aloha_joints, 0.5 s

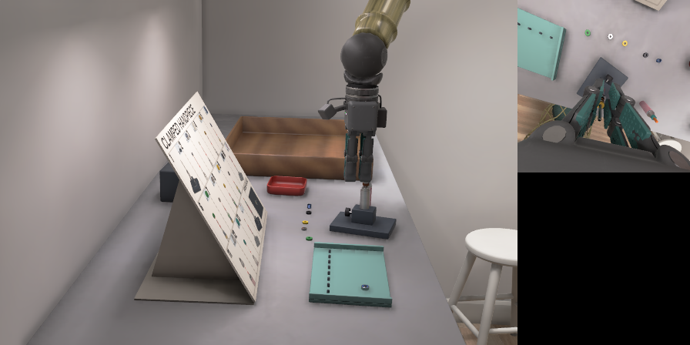R joints 141 46 21 123 -72 -53 63, 606 -320 122, 0 0 -100, -24 -97 0, 13. Torso joints 646. Camera 1080 919 497, -21 -94 -28, -98 21 2
[2.463, 0.810, 0.369, 2.140, -1.256, -0.918, 1.101, 0.11, 0.646]

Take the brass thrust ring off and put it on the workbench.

[2.463, 0.804, 0.369, 2.139, -1.251, -0.923, 1.103, 0.07, 0.646]
